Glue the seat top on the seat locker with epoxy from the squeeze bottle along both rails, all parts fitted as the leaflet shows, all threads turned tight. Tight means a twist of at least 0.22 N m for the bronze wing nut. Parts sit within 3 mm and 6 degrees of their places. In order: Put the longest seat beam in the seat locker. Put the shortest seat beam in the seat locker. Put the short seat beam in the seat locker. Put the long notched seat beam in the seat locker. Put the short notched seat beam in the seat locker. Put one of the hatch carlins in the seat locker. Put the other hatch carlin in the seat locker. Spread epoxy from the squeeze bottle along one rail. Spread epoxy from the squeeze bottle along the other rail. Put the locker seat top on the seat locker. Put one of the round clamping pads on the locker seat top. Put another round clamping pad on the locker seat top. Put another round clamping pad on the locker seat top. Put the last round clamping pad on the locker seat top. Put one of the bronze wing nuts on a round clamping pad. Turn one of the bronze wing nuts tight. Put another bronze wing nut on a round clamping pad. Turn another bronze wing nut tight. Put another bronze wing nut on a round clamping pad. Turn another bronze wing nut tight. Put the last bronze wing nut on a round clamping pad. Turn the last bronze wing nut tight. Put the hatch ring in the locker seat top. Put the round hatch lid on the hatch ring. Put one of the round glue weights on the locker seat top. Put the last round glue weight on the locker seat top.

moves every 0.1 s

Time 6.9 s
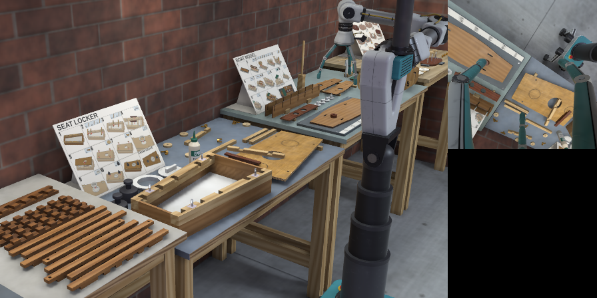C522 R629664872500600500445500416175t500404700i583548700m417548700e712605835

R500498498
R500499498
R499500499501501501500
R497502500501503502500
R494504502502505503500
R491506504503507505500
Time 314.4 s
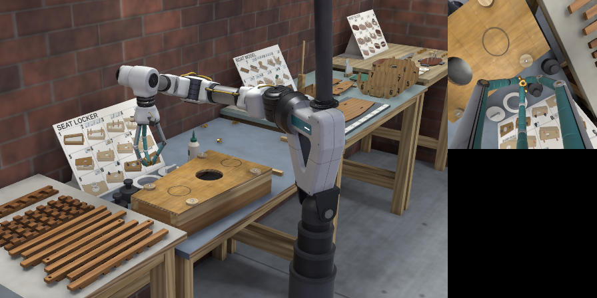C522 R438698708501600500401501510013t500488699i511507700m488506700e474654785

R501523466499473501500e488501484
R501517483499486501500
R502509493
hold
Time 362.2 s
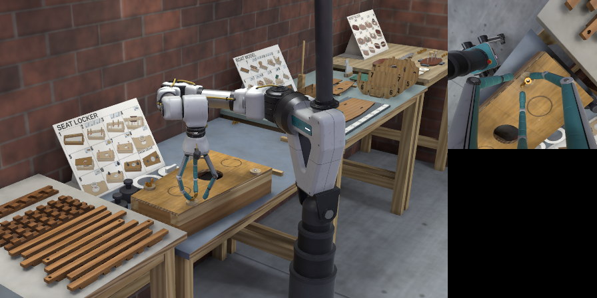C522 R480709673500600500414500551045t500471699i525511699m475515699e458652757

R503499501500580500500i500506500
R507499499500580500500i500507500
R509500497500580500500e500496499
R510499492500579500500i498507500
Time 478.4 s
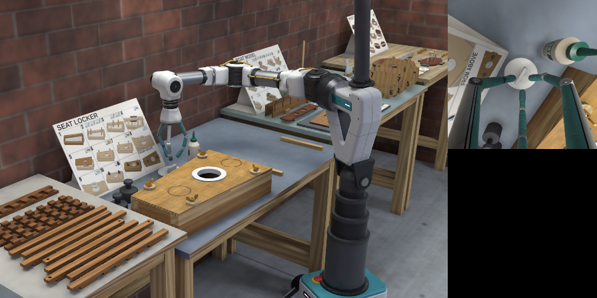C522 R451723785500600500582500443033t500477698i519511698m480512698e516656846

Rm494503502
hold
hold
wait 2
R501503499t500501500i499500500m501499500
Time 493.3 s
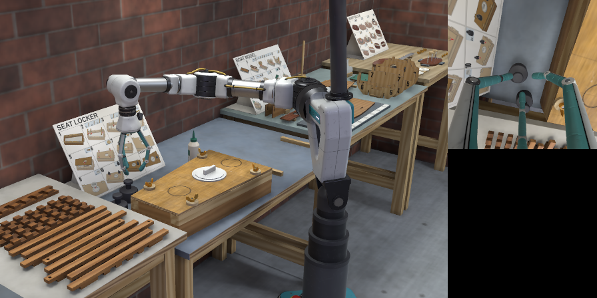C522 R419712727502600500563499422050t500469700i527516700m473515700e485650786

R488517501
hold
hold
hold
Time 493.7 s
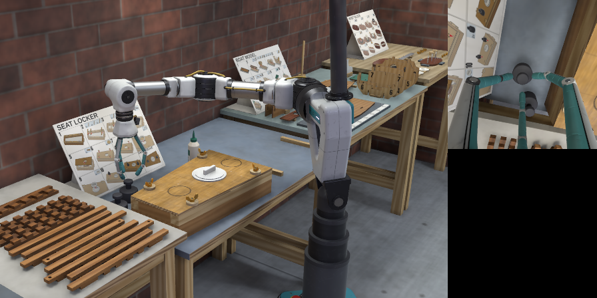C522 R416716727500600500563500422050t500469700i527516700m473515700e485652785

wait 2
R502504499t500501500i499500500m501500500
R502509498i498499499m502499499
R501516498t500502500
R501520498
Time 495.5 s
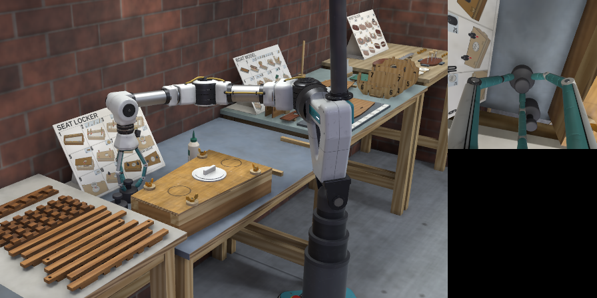C522 R417727727500600500563500422043t500473700i525514700m476514700e485657785

Ri496498500m504498500
Rt500506500i495497500m505497500
Rt500506500i495497500m505497500
Rt500506500i495497500m505497500
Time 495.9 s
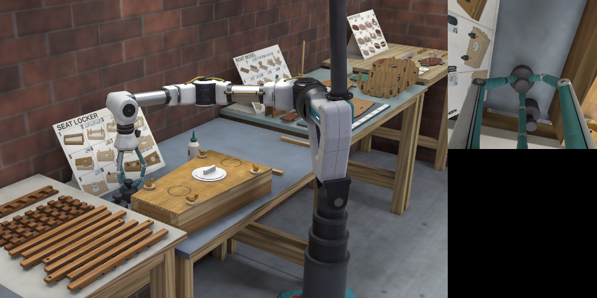C522 R417727727500600500563500422028t500481700i518511700m482511700e485657785

Rt500506500i495497500m505497500
Rt500506500i495497500m505497500
Rt500501500i495497500m505497500
R501498499i495497500m505497500
Rt500503499i498499499m502499499
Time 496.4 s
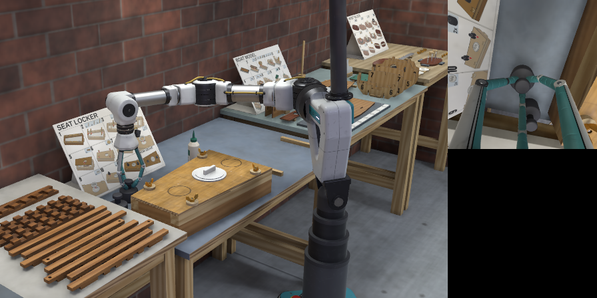C522 R417727727500600500563500422018t500483700i513507700m487507700e485657785

Rt500512496i490494495m510494495
Rt500520493i480489491m520489491
Rt500523491i474484488m526485488
Ri474484488
Rt500521492
hold
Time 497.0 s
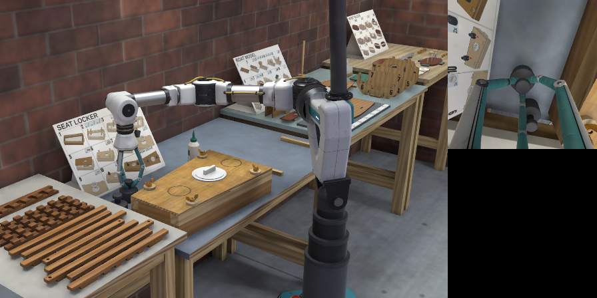C522 R416727727500600500563499422014t500487699i512507699m488507699e485657785

hold
R509485501
R517470504
R529450507
R538432510
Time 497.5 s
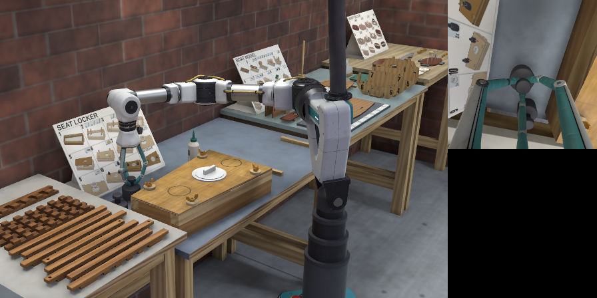C522 R420723728500600500563500422014t500487699i512507700m488507699e486655788

R546420512
R552422515
R560434518
R569449521e526484545
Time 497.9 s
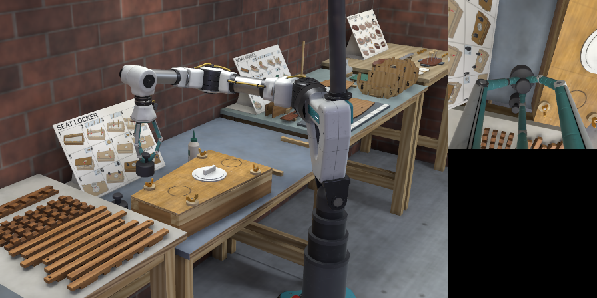C522 R434701732499600500563500422014t500487699i512507700m488507699e491647800

R578467524e530493548
R583480525e535498551
R586488525e538503551
R586492525e540504549
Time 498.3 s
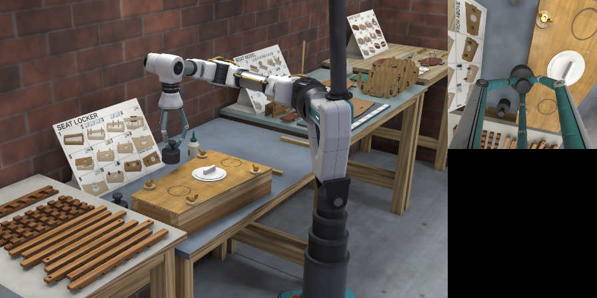C522 R458694740499600500563501422014t500487699i512507700m488507699e501645815

R587493525e541503545
R587493525t500519493i474483487m526485488e544502544
R587493525e547500543
R586493525
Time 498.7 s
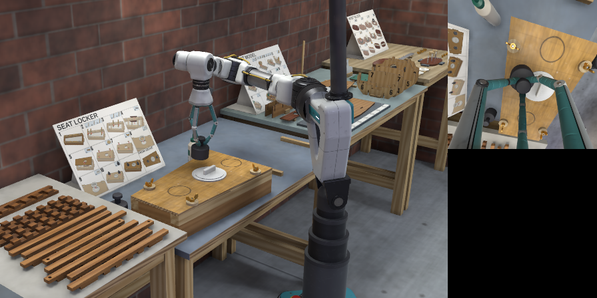C522 R484693749499600500563501422014t500487699i512507700m488507699e513646828

R580495523
R571499520
R550506513
R529511507
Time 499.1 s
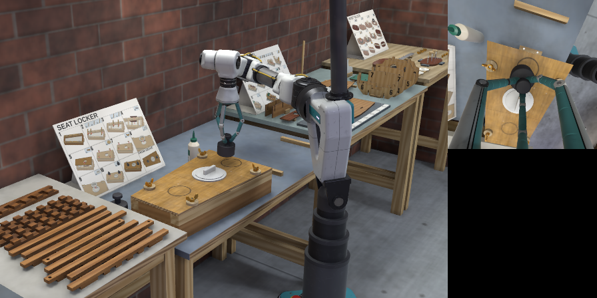C522 R506693756499600500563501422014t500487699i512507700m488507699e526646838

R513510502
hold
Ri473484486
hold
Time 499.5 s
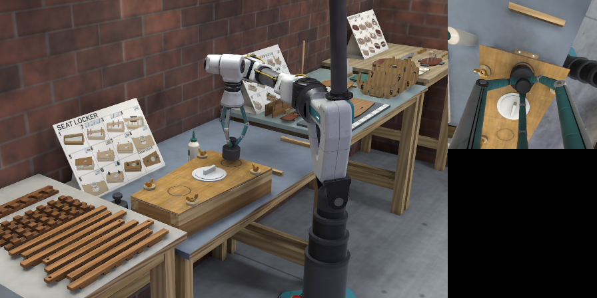C522 R509697757500600500563500422014t500487699i512507700m488507699e529647839

hold
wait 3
R501495498
hold
hold
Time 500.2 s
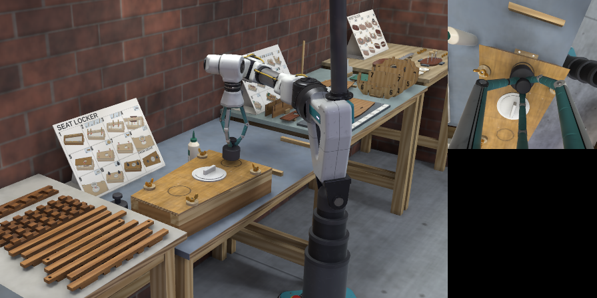C522 R509697756500600500563500422014t500487699i512507700m488507699e529647839

R502495498
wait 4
R501497497
R502499496
R502501495
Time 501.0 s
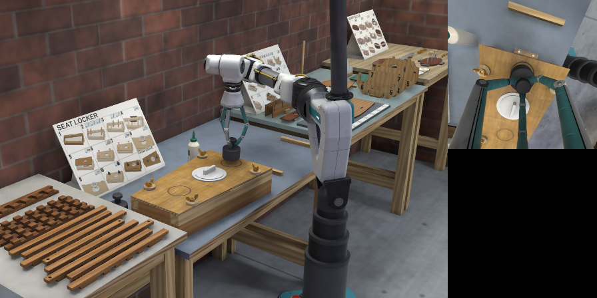C522 R509698756500600500563500422014t500487699i512507700m488507699e528647839

R502502496
R502502497
R502503498
R502503498
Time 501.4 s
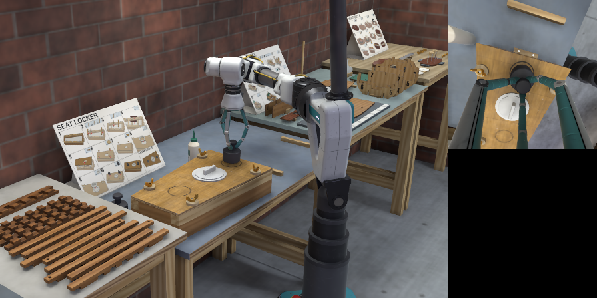C522 R509700755500600500563500422014t500487699i512507700m488507699e528648839

R502503499t500518494i472484486m527485487
R502503499
R501503499
R501503499
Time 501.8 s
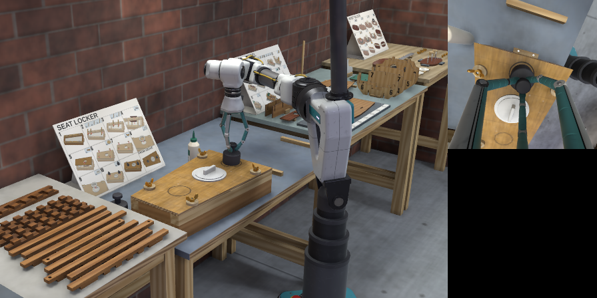C522 R509702755500600500563500422014t500487699i512507699m488507699e528649839

hold
hold
R502495498
hold
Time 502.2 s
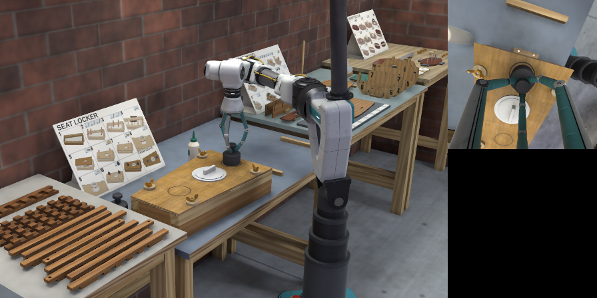C522 R509702755500600500563500422014t500486699i512507699m488507699e529649839

hold
hold
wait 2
R501499498t500514496i480489492m519490492
Rt500504499i494497498m506497498
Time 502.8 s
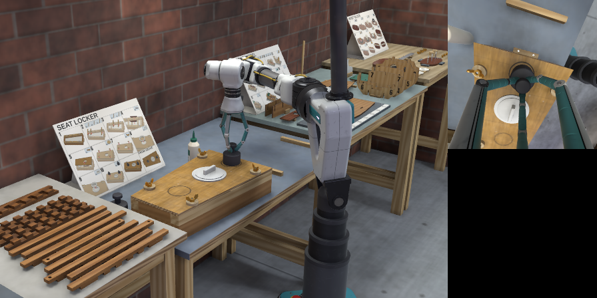C522 R509702755500600500563500422015t500486699i512507699m488507699e528649839

Rt500499500i501500500m499500500
Ri501501500m499501500
Rt500499500i501501500m498501500
Rt500499500i501502500m498501500
Rt500495499i505503500m495503500
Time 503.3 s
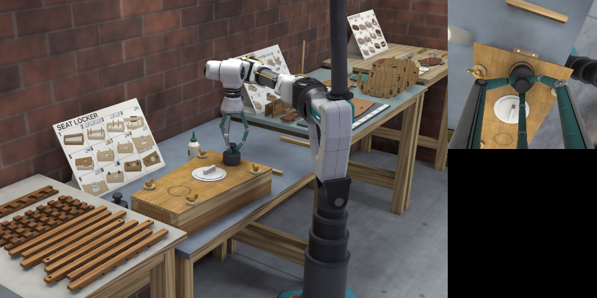C522 R509702755500600500563500422021t500483700i514508700m486508699e528649839

Rt500488499i509505500m491506500
Ri509505500m491505500
hold
Rt500499500m498501500
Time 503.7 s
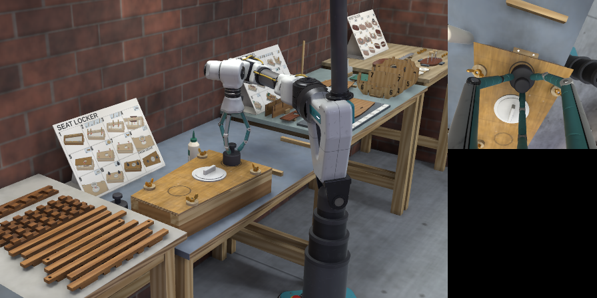C522 R509702755500600500563500422043t500471699i524514700m476514700e528649839

hold
hold
hold
hold
R502498499
hold
hold
R501498499
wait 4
R499499495
R496498491
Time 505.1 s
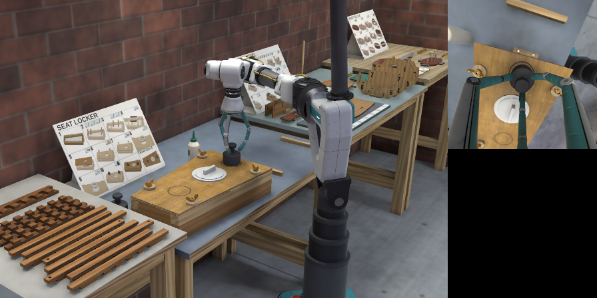C522 R509702755500600500563500422044t500471699i525514700m476514700e528649839

R492498486
R490496483
R491487484
R490478485m499501500
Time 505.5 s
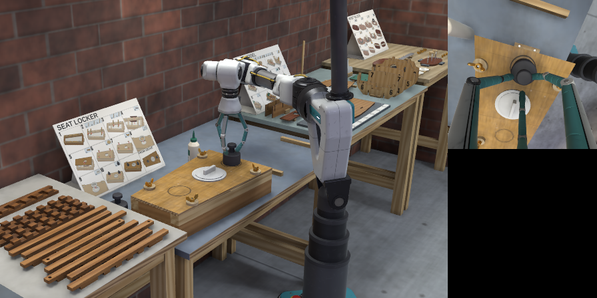C522 R506701751500600500563500422044t500471699i525514700m476514700e522649835

R477475481
R459479474i501500500
R441489466
R428498460t500499501i501501500m499501500e458499461
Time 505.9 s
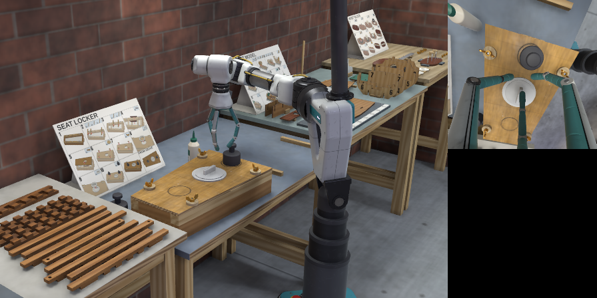C522 R496695744500600500563499422045t500471699i525514700m475515700e512647827

R422504457
R420507456t500499500i501501500
R419509455m499500500
R418510455t500499500
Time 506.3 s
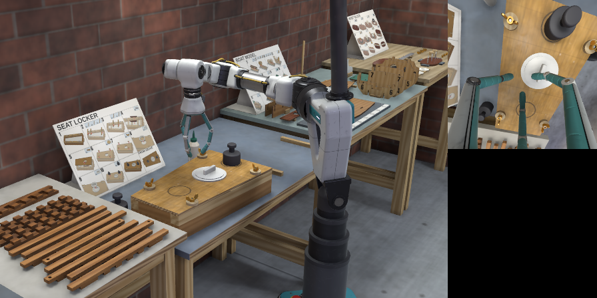C522 R472697731501600500563499422048t500470700i526515700m474515700e498647812

R418510455t500499500
R418509456
R418509456
R418509456
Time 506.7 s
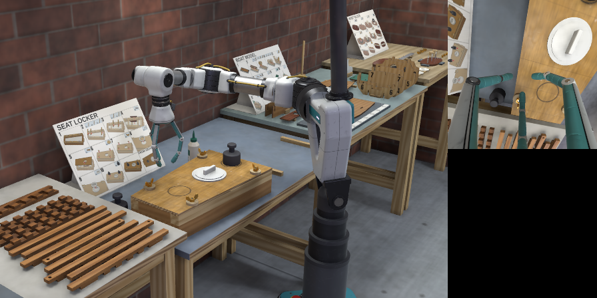C522 R446700717502600500563499422049t500469700i526516700m473515700e488647793

R419511456
R421515457
R429525462
R442534469
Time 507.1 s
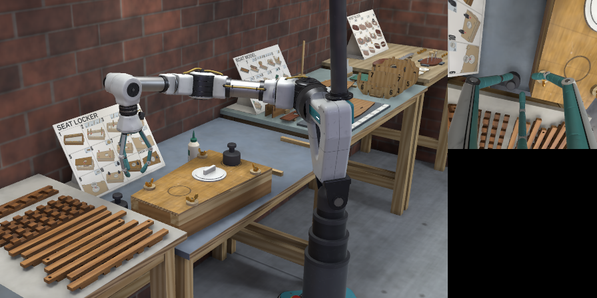C522 R422704704502600500563499422049t500469700i526516700m473515700e481646768

R461536479
R479532489
R492520496
R498511499
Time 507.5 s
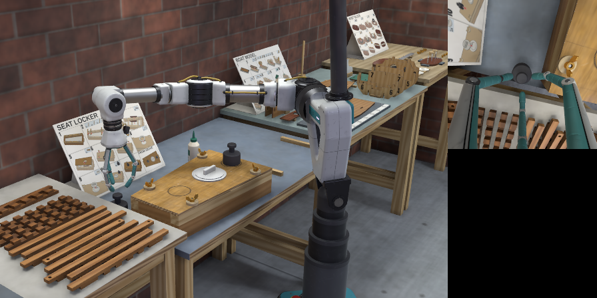C522 R412715699501600500563499422049t500469700i526516700m473515700e480649756

hold
hold
hold
hold
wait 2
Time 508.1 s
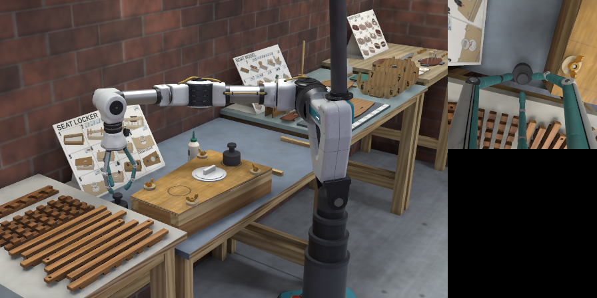C522 R411716699500600500563500422049t500469700i526516700m473515700e480650756

R502498500
hold
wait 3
R502504499500501500500
R501509499t500501500i498499500m501499500
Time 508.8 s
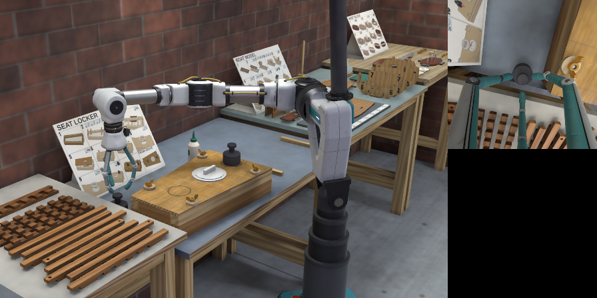C522 R412716699500600500563500422049t500469700i526516700m473515700e480650757

R501516498i499499500m501500500
R501520498
R502521498t500501500m501500500
R502520499
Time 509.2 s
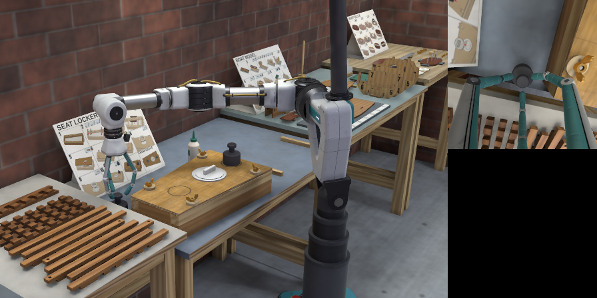C522 R412722699500600500562500422047t500470700i525515700m474515700e480653756

R502517499
R501513500
R501508499
R501504499
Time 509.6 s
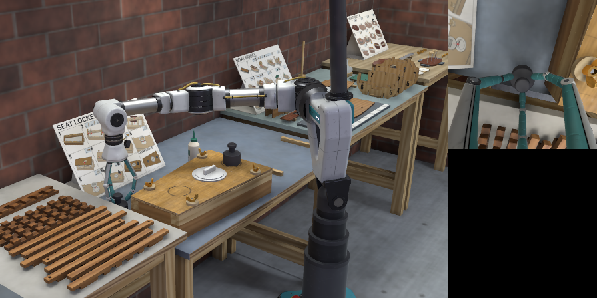C522 R412726699500600500562500422046t500471700i525515700m475515700e481655756

hold
hold
hold
Rt500503500i497498500m503498500
Rt500505500i495497500m504497500
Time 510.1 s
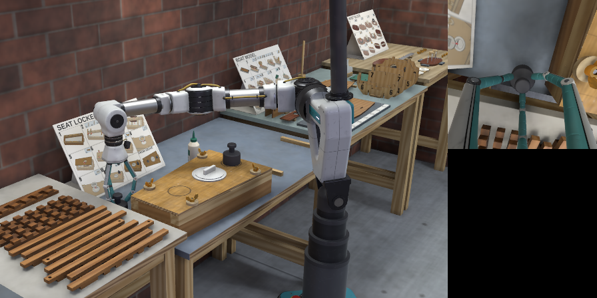C522 R411727699500600500562500422044t500471700i525514700m476514700e481656756

Rt500505500i495497500m504497500
Rt500505500i495497500m505497500
Rt500505500i495497500m505498500
Rt500505500i495497500m505498500
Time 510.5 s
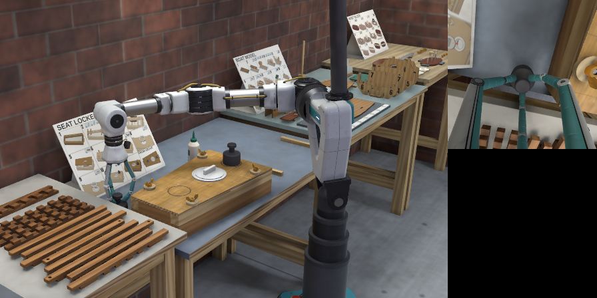C522 R411727699500600500562500422029t500479700i518510700m482510700e481656756

Rt500505500i495497500m504497500
Rt500505500i495497500m504497500
Rt500505500i495497500m504497500
Rt500501500i499499500m505498500
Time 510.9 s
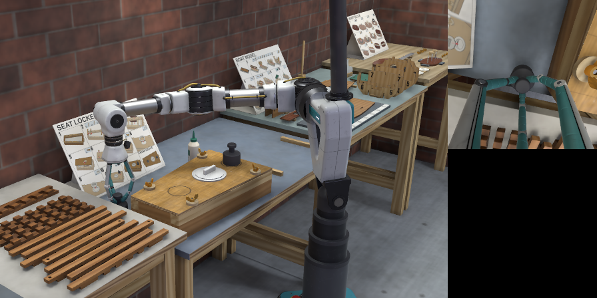C522 R411727699500600500562500422018t500484700i513508701m487507700e481656756

Rt500504498i494496497m505497498
Rt500512495i484491493m514492494
R502499500t500516494i479488491m518490492
Ri480489492
hold
Rt500514496
hold
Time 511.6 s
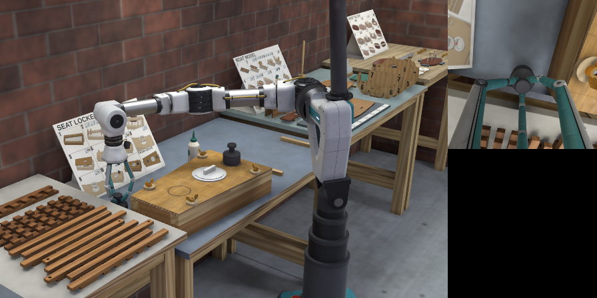C522 R411727699500600499562499422015t500486699i512507699m488507699e481656757

hold
R502489499
R502480499
R502467499t500514495i480487491m520489491
R501454499t500516494i477485489m523487490
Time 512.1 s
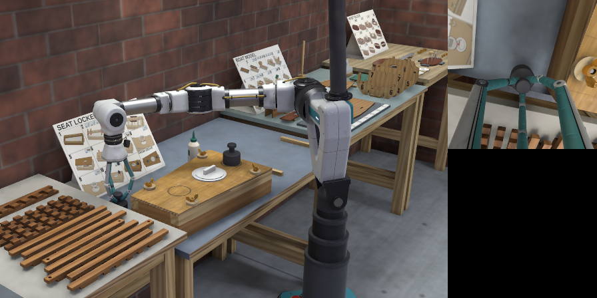C522 R411725699501600500562500422015t500487699i512507700m488507700e480654757

R502442499t500518493i474484487m525486488
R502440499i473483487m526485488
R503441499t500518493
R503444499m526486487
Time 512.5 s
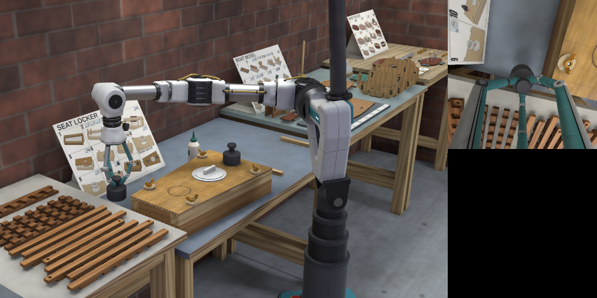C522 R411709699500600500562500422014t500487699i512507700m488507699e480646756

R504445499
R508446499
R524450498
R544457497
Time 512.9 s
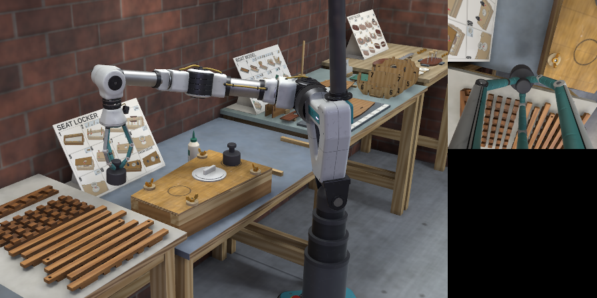C522 R413694699500600500562500422014t500487698i512507700m488507699e481638755

R565468496
R580477495e506493549
R589484495e508491548
R593489495e510486544
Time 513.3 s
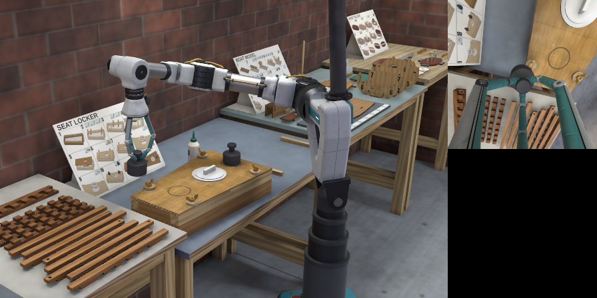C522 R433687697499600500562501422014t500487698i512507700m488507699e482636770

R593494495500500498500e509488535
R586501495e507497528
R566513496e504506520
R542524497t500517494i473484487e501515513
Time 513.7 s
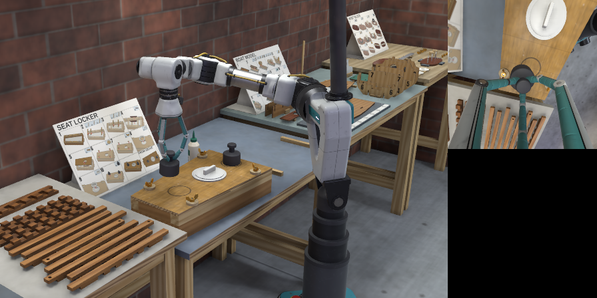C522 R459687696499600500562500422014t500487698i512507700m488507699e485634779

R521528498500500498500e500516509
R509526498e499516505
R504516498e499511502
R503506498e500506503
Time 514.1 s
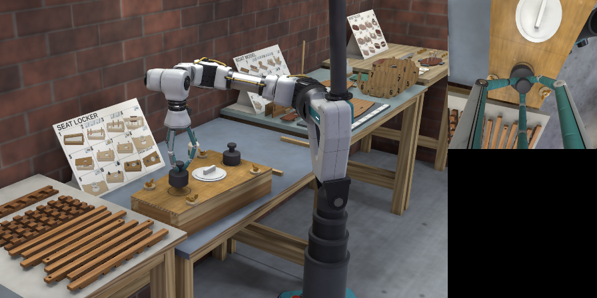C522 R464696696501600500562499422014t500487699i512507700m488507699e485638781

Re500502501
hold
hold
hold
R502496499i472485486m527486487
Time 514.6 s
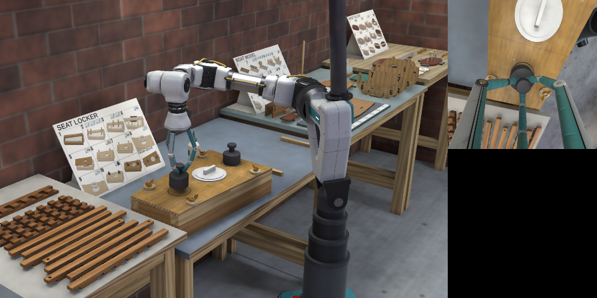C522 R464697696501600499562499422014t500487699i512507700m488507699e485639781

R502498497
R502500496
R502502496
R502502497
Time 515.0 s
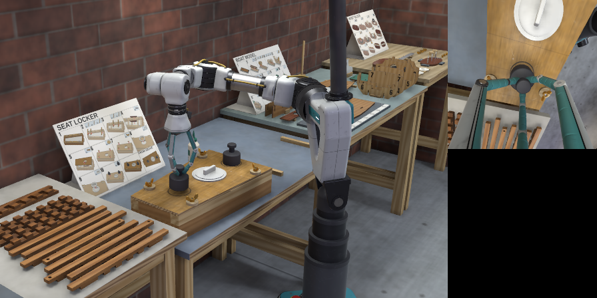C522 R464699695501600500562499422014t500487698i512508700m488507699e484639781

R502503498
R502503499
R502503499
R502503499
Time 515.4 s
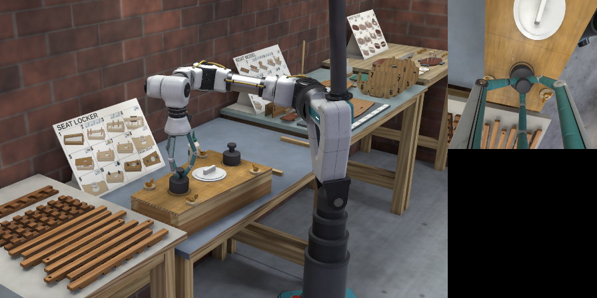C522 R465701695501600500562499422014t500487698i512508700m488507699e484641781

R502503499
R502503499
R502502499
hold
